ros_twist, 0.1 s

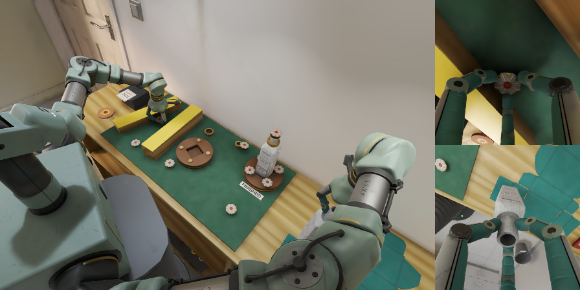R 602 -283 318, 0 0 -100, 30 -95 0, 23, tips 0 -19 146, 16 11 146, -17 11 146. L 422 569 34, -2 14 -99, 10 -98 -14, 37, tips 0 26 146, 23 -13 146, -24 -13 146. Base. Camera 179 -366 898, 36 55 -75, 86 -50 4

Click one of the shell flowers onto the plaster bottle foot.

right_twist: {linear: {x: 0.000, y: 0.000, z: 0.000}, angular: {x: 0.00, y: 0.00, z: 0.00}}
right_gripper: {position: 0.008}
right_thumb: {thumb_x: 0.000, thumb_y: 0.000, thumb_z: 0.000}
right_index: {index_x: 0.000, index_y: 0.000, index_z: 0.000}
right_middle: {middle_x: 0.000, middle_y: 0.000, middle_z: 0.000}
left_twist: {linear: {x: 0.007, y: -0.044, z: 0.072}, angular: {x: 0.00, y: 0.00, z: 0.00}}
left_gripper: {position: 0.023}
left_thumb: {thumb_x: 0.000, thumb_y: 0.000, thumb_z: 0.000}
left_index: {index_x: 0.000, index_y: 0.000, index_z: 0.000}
left_middle: {middle_x: 0.000, middle_y: 0.000, middle_z: 0.000}
cmd_vel: {linear: {x: 0.000, y: 0.000}, angular: {z: 0.00}}
